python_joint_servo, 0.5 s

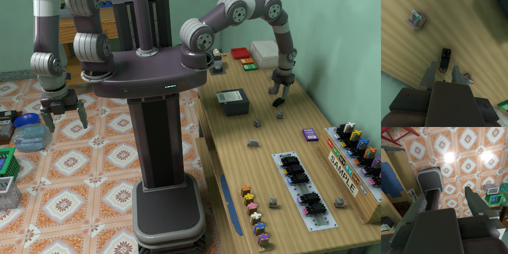R joints 20 -6 32 121 0 33 -20, 304 -278 325, 0 0 -100, 0 -100 0, 94. L joints 108 65 20 70 0 25 -166, -77 619 62, 0 0 -100, -85 -53 0, 40. Torso joints 848. Base. Camera 1158 10 985, -75 10 -65, 16 99 -3
right.servo_j([0.353, -0.096, 0.554, 2.114, -0.001, 0.571, -0.353])
right.gripper.move(0.094)
left.servo_j([1.880, 1.140, 0.343, 1.222, 0.002, 0.437, -2.896])
left.gripper.move(0.040)
torso.move(0.848)
base.move(0.000, 0.000, 0.000)

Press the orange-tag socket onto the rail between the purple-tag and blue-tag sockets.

right.servo_j([0.354, -0.096, 0.554, 2.114, 0.000, 0.570, -0.354])
left.servo_j([1.881, 1.242, 0.335, 1.142, 0.003, 0.424, -2.888])
